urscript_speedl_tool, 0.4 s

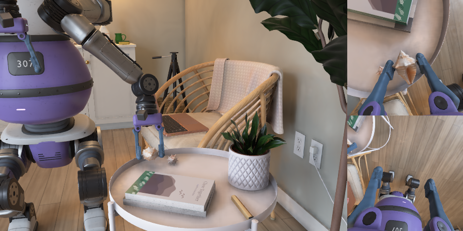R -402 86 765, 0 100 0, -97 0 -23, 100. L -77 362 862, 7 94 -33, -98 1 -19, 52. Camera 917, 0 27 96, 100 2 0

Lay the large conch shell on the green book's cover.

speedl(in_tool([0.000, 0.000, 0.000, 0.00, 0.00, 0.00]), a=5) # right
rq_move(0) # right
speedl(in_tool([0.158, 0.006, -0.029, 0.03, 0.00, -0.13]), a=5) # left
rq_move(153) # left
